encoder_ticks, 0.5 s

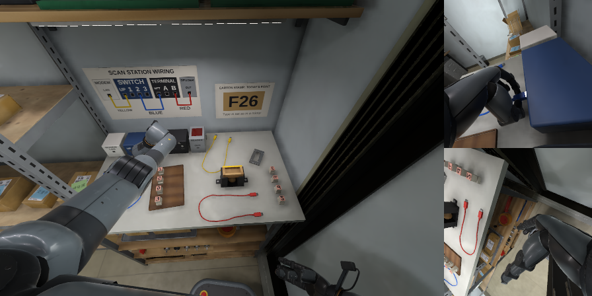R joints -60 32 -11 138 54 -45 83, 225 -169 63, 23 94 -26, 33 -32 -89, 96, tips 17 -13 122, 29 106 123, 6 107 125, -18 107 121. L joints 52 17 -15 13 -9 -73 132, 646 463 32, 21 9 -97, 44 -90 1, 3, tips 18 -32 107, 25 -56 109, 6 -45 63, -14 -43 56. Torso joints 814. Base. Head 6 48. Camera 127 8 708, 67 7 -74, 10 -99 0
1369,2414,1924,3618,2661,1533,2989,96,17,-13,122,29,106,123,6,107,125,-18,107,121,2635,2240,1878,2195,1950,1217,3546,3,18,-32,107,25,-56,109,6,-45,63,-14,-43,56,814,0,0,2048,2115,2589

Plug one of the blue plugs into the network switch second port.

1371,2414,1924,3617,2660,1532,2990,96,17,-13,122,29,106,124,6,107,125,-18,107,121,2656,2246,1786,2163,2041,1235,3557,0,20,-44,102,24,-43,101,6,-45,63,-13,-42,57,815,0,0,2048,2115,2589
